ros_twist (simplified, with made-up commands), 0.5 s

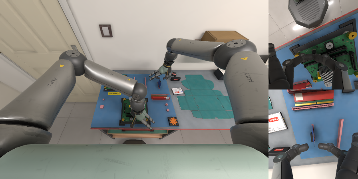R 662 -239 104, -1 4 -100, 2 100 4, 23, tips 0 -21 129, 23 102 129, 0 20 130, -23 103 129. L 331 -32 60, 0 -6 -100, 50 87 -5, 0, tips 0 10 129, 23 -102 129, 0 -5 131, -23 -101 131. Base. Head 0 54. Camera 129 -1 689, 58 0 -81, 0 -100 0

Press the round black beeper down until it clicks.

right_twist: {linear: {x: 0.000, y: 0.000, z: 0.000}, angular: {x: 0.00, y: 0.00, z: 0.00}}
right_gripper: {position: 0.023}
right_thumb: {thumb_x: 0.000, thumb_y: 0.000, thumb_z: 0.000}
right_index: {index_x: 0.000, index_y: 0.000, index_z: 0.000}
right_middle: {middle_x: 0.000, middle_y: 0.000, middle_z: 0.000}
right_ring: {ring_x: 0.000, ring_y: 0.000, ring_z: 0.000}
left_twist: {linear: {x: 0.000, y: -0.003, z: -0.028}, angular: {x: 0.05, y: 0.04, z: 0.00}}
left_gripper: {position: 0.000}
left_thumb: {thumb_x: 0.000, thumb_y: 0.002, thumb_z: 0.001}
left_index: {index_x: 0.000, index_y: 0.012, index_z: 0.010}
left_middle: {middle_x: 0.000, middle_y: 0.005, middle_z: -0.003}
left_ring: {ring_x: 0.000, ring_y: 0.008, ring_z: 0.006}
cmd_vel: {linear: {x: 0.000, y: 0.000}, angular: {z: 0.000}}
head: {pan: 0.00, tilt: 0.00}
